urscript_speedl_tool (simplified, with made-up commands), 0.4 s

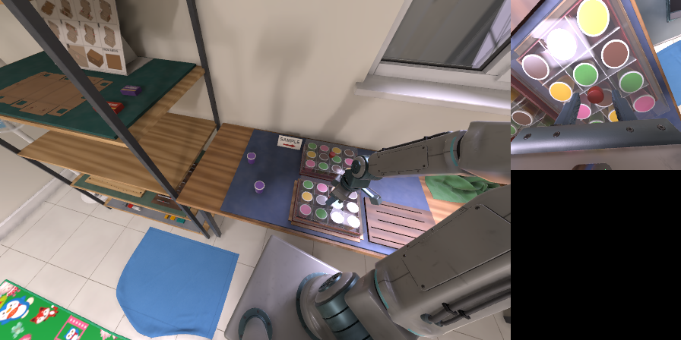R 311 615 315, -7 99 8, -71 1 -70, 52. Base. Camera 724, 0 81 59, 100 0 0

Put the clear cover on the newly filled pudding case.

speedl(in_tool([-0.022, 0.000, -0.197, 0.00, 0.00, 0.00]), a=5)
rq_move(70)
set_base([0.000, 0.000, 0.000])
